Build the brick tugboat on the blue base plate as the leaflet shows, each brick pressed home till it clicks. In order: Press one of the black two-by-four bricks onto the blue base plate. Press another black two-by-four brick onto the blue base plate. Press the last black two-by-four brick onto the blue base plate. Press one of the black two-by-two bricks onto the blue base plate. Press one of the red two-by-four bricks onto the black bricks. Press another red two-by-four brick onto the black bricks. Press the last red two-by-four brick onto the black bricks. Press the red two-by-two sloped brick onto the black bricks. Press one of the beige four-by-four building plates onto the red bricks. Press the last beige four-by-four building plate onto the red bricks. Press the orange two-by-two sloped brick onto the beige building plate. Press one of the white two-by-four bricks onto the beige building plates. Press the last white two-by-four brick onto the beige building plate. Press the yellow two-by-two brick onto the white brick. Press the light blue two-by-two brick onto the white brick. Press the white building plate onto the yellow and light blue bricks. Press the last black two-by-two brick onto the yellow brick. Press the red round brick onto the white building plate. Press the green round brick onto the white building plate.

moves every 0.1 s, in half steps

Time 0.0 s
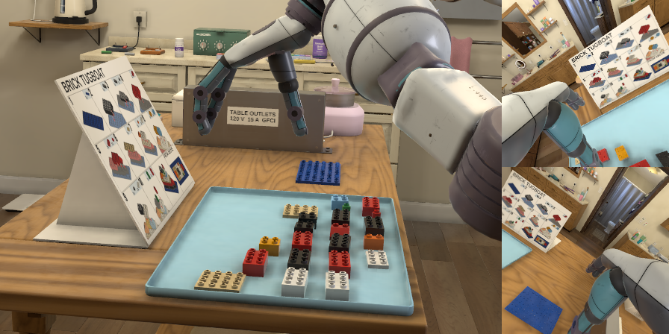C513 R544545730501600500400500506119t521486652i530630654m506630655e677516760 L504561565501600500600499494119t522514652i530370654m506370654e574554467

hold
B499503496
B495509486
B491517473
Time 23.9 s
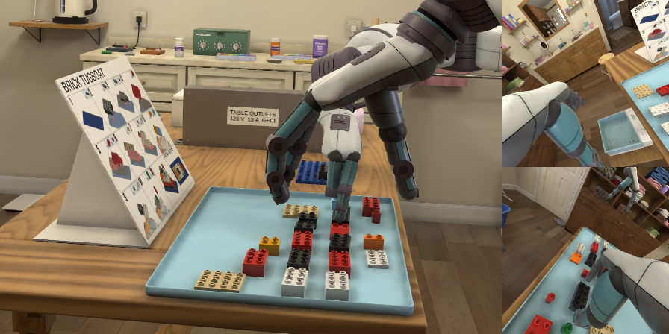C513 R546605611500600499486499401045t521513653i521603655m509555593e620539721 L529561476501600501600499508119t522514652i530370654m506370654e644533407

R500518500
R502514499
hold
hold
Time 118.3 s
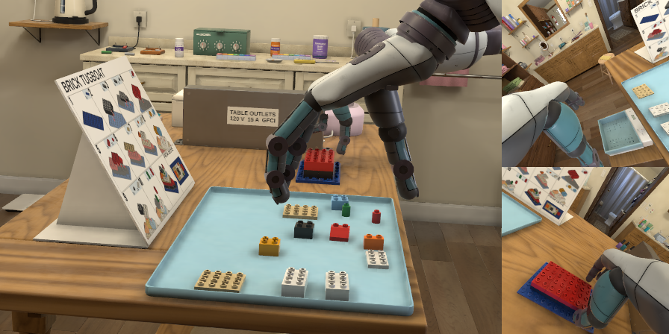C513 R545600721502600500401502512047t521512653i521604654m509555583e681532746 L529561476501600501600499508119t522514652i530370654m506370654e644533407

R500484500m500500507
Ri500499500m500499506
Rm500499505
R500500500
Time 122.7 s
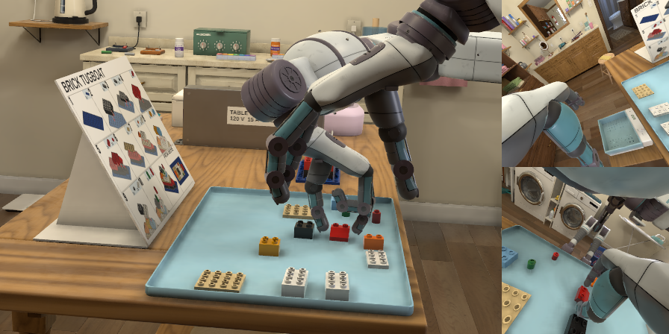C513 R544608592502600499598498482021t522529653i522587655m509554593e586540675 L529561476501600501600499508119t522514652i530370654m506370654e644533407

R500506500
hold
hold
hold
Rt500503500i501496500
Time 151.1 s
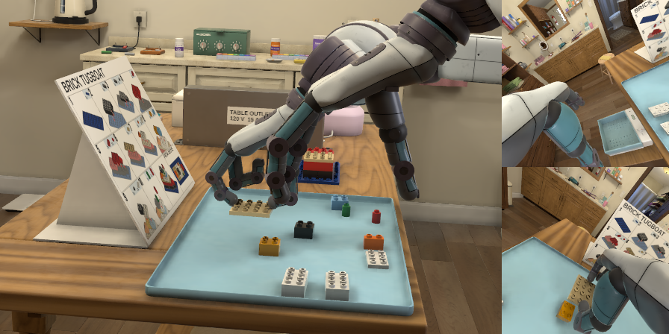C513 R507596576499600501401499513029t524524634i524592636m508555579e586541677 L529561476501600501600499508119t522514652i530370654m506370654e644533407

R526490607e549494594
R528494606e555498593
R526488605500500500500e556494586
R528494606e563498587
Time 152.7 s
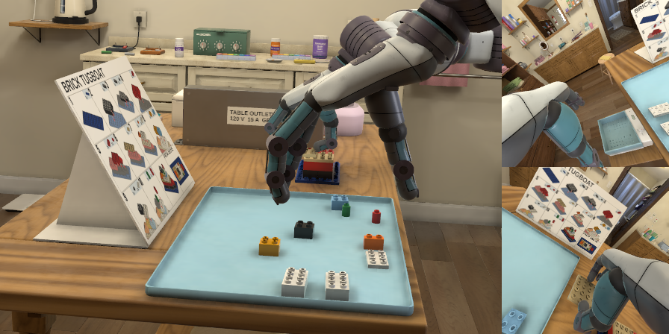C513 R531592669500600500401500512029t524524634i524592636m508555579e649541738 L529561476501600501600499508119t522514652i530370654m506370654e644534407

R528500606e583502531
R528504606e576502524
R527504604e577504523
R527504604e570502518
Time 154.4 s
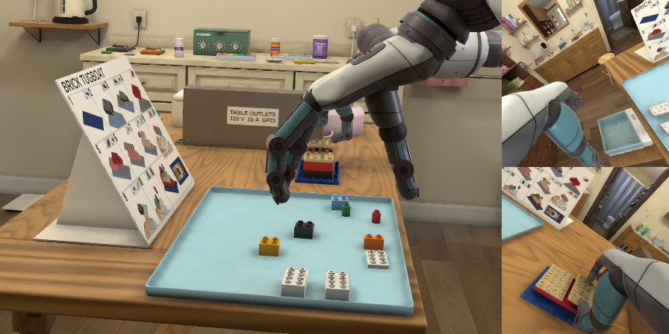C513 R545598719499600504400499510029t524524634i524592636m508555579e682543746 L529561476501600501600499508119t522514652i530370654m506370654e644533407

R500516496
R499514498
R499510498
hold
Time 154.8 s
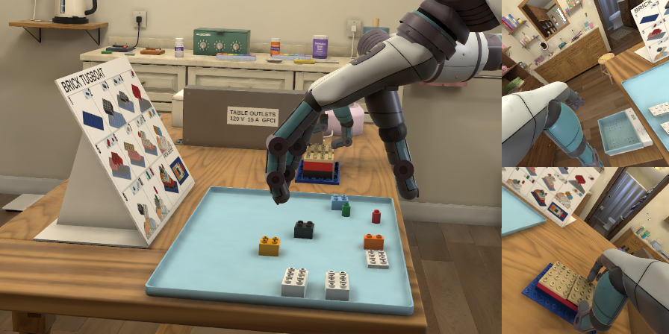C513 R545601718499600506400499509029t524524634i524592636m508555579e682544746 L529561476501600501600499508119t522514652i530370654m506370654e644533407

R502504499
hold
hold
hold
R500510500t500510497i502489496m500500501
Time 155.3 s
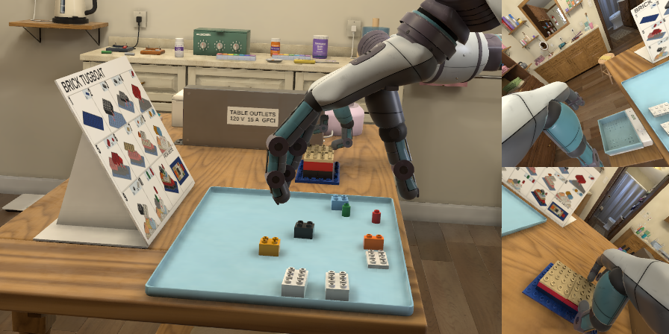C513 R545601718499600506400498509029t524525634i524592636m508555579e682544746 L529561476501600501600499508119t522514652i530370654m506370654e644533407

R500520500t500515495i503484494
R500526500t500516495i503483494
R498532501m500500499
R498540501t502516496
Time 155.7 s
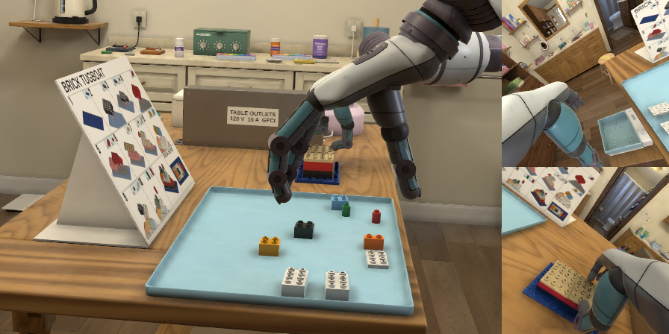C513 R545602718498600506400497509029t524525633i524593635m508555580e682545746 L530561475500600501600500508119t522514652i530370654m506370654e644533407

R498548501
R498556501
R498558501
R498556501
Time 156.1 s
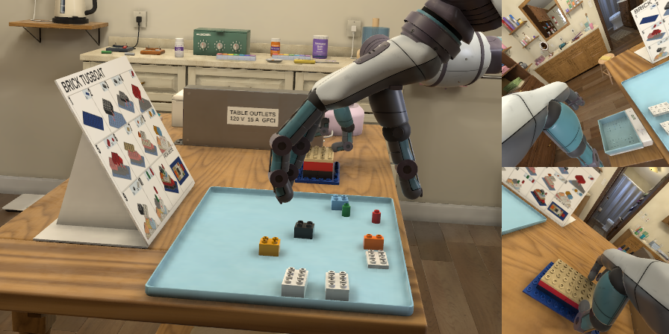C513 R545603718497600506400496509029t524525632i524594634m508555579e682545746 L530561475500600501600500508119t522514652i530370654m506370654e644533407

hold
hold
R498540501t500508499i501491499
R498524501t500500501i500499500e496498500
R498512501i500500501e496492500
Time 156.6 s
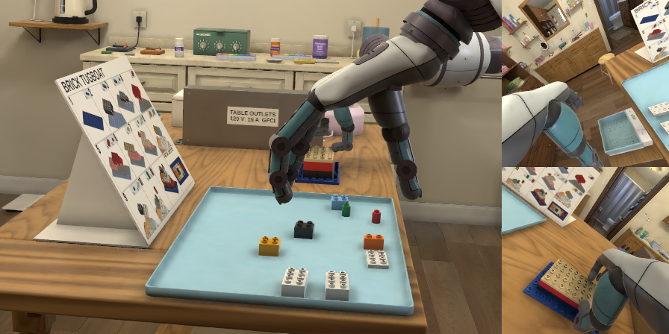C513 R545603718498600506400497509029t524525632i524594633m508555579e682545746 L530561475500600501600500508119t522514652i530370654m506370654e644533407

R497502499t499499502i500501503
R497500499t498499502i499502504
R498496501t500498503i499503504
R498482501t502496507i499503506
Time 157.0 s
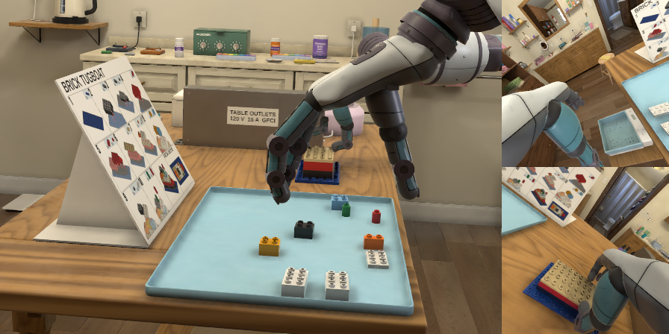C513 R545602718499600506400498509031t523524634i524594636m508555579e682544746 L529561476500600501600499508119t522514652i530370654m506370654e644534407

R498466501t499497506i498505507
R500456500i499502505m500499504
R502458499t496500501i500500501m500499508
R500474500t498499501m500498509
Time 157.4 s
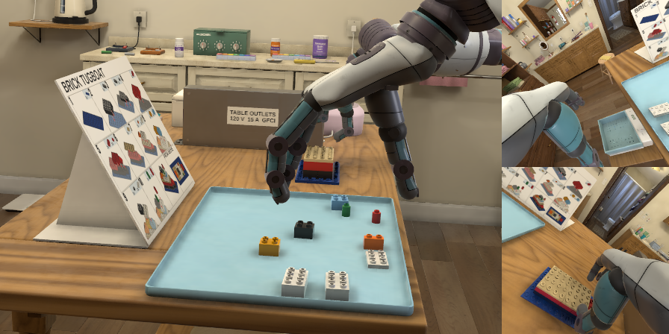C513 R545594718499600506400498509035t522521640i523598643m508554583e682542746 L529561476501600501600499508119t522514652i530370654m506370654e644534407

R500492500t500499501i500499500m500500508
Rt502499500m500501506
Rt502499500m500501504
hold
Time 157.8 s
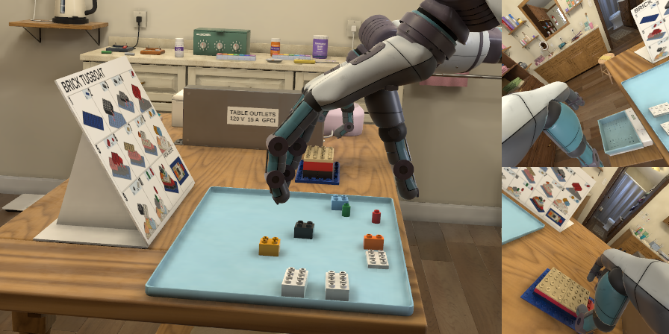C513 R545593718499600506400499509036t523519641i523597643m508554592e682542746 L529561476501600501600499508119t522514652i530370654m506370654e644534407

Rt501497503i500504504
Rt501488509i498514509
Rt500478511i499525510
Rt492474507i500525505
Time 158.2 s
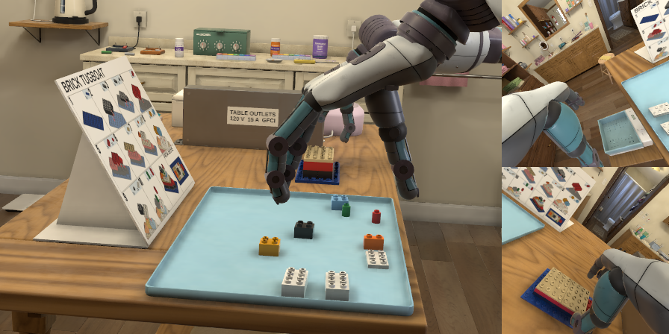C513 R545593718499600506400499509065t523501652i521620654m508554592e682542746 L529561476501600501600499508119t522514652i530370654m506370654e644534407

Rt497481502
Rt502491500
Rt503496499
Ri500501500
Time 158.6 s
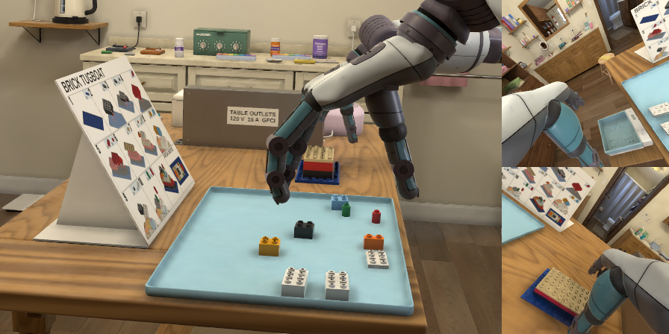C513 R545593718499600506400499509084t522487652i522629653m508554592e682542746 L529561476501600501600499508119t522514652i530370654m506370654e644534407

R499498498t499504501i499499500
R500492491500492500500t500509501i500495501
R501484479500482500500t500512501i500492501
R504480458500468500500t500511500i500490501
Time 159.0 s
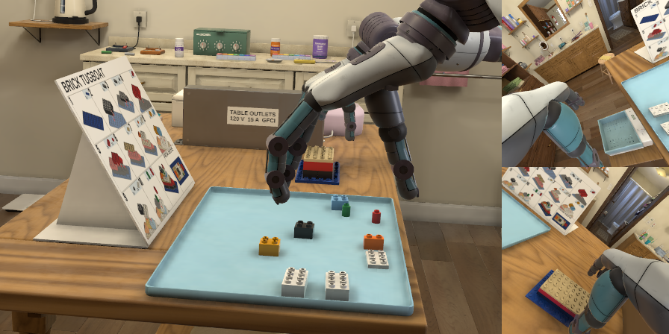C513 R545591714498600506400498499070t522498653i522622654m508554592e682542746 L529561476501600501600499508119t522514652i530370654m506370654e644534407

R507480435499456498500t500510500i500490501
R508486414497444499500t500510500i500490500e486492498
R508490401497436499500t500511500i500490500
R508492396497432499500t500511500i500490500
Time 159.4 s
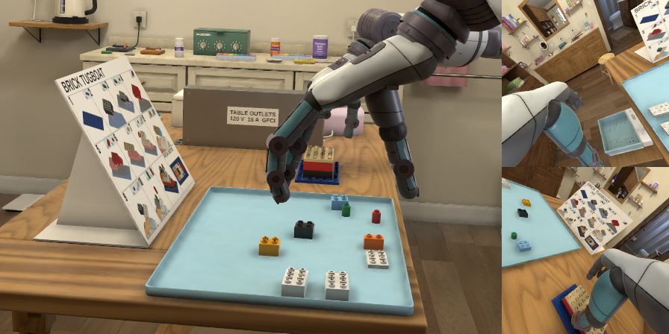C513 R547587695496600505410499457050t522511653i522608655m508554592e678541746 L529561476501600501600499508119t522514652i530370654m506370654e644533407

R509498394497432499500t500511500i500490500
R509498392497432499500t500510500i500489500e441504488
R509502392498430496500t500509500i500489500e434504487
R509502392498430496500t500509500i501489500e423508481
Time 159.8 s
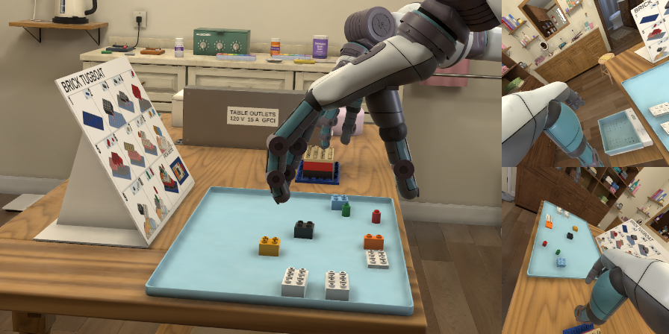C513 R549587672495600502443499418031t522523653i522595655m508554592e666542743 L529561476501600501600499508119t522514652i530370654m506370654e644533407

R509504392498430496500t500499500i500498500e412512473
R509502392496430497500t500507499i501491499m500500498e407510467
R509506392498432496500t500499500i500498500m500500501e399512459
R509508392500432496500t500503500i500497500m500500501e393514451
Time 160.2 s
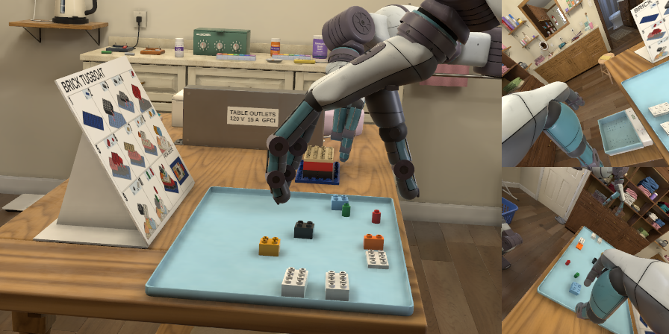C513 R551588649496600499491499400024t522526653i522588654m508554592e647544737 L529561476501600501600499508119t522514652i530370654m506370654e644534407

R509506392500430496500t500504500i500495500m500500501e391514443
R509508392498430496500t501514497i502486497m500500497e392512436
R509510392499432498500t500501500i500501500m500500501e389510424
R509512392501432497500i499505501m500500501e393510418
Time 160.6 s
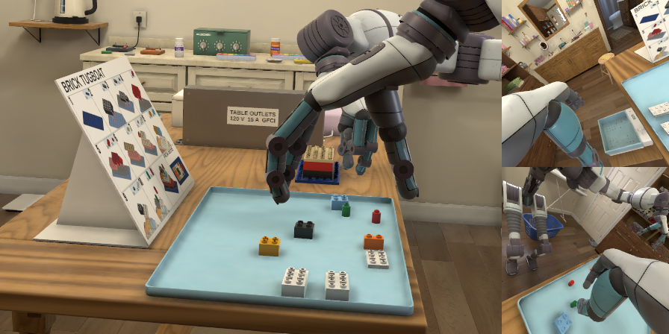C513 R553589625498600497542498409015t522533652i523583654m509554592e624547723 L529561476501600500600499508119t522514652i530370654m506370654e644534407

R509512392503432496500e391510406
R509514392504432498500e397508399
R509516392502432499500e401504390
R509520394502432499500e410504385
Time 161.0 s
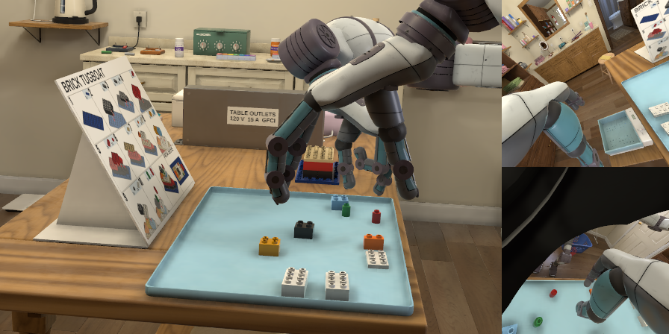C513 R555593602501600498582498443021t521529653i522587655m509554593e602549702 L529561476501600500600499508119t522514652i530370654m506370654e644534407

R508522396502432499500e419508381
R507524408502440499500e434508389
R507526421502448499500e447490403
R506526446503462501500e465472430
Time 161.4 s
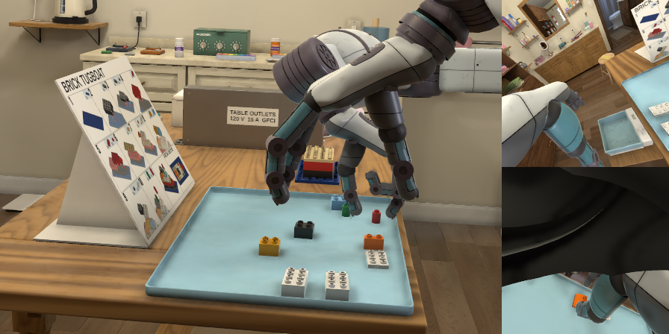C513 R556598583502600499598497483021t521529653i522587655m509554593e587549678 L529561476501600501600499508119t522514652i530370654m506370654e644534407

R503524470501474502500e479478457
R501514488500486500500
hold
hold
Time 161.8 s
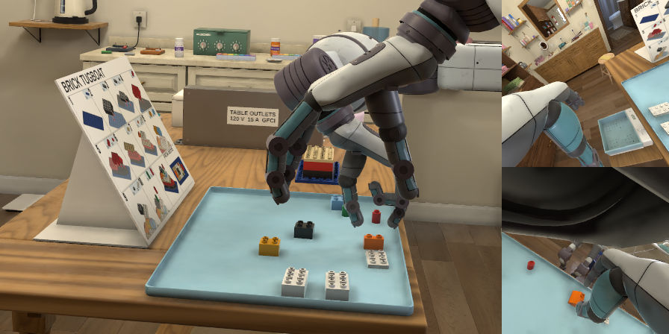C513 R556601581502600500600498491021t521529653i522587655m509554593e584547672 L529561476501600501600499508119t522514652i530370654m506370654e644534407

hold
R500512500
R500522500501500502500
R498526501
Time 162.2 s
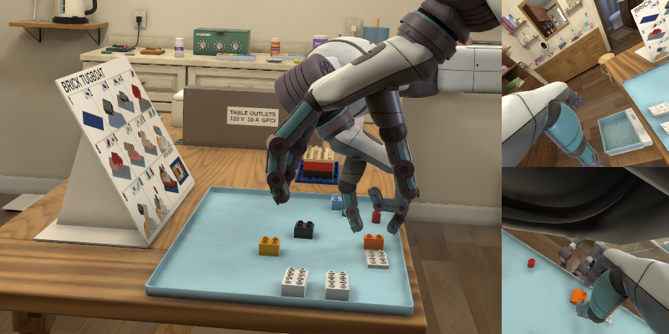C513 R556604581502600500600498491021t521529653i522587655m509554593e584548672 L529561476501600501600499508119t522514652i530370654m506370654e644534407

R498522501
R500520500
R500514500
R500506500
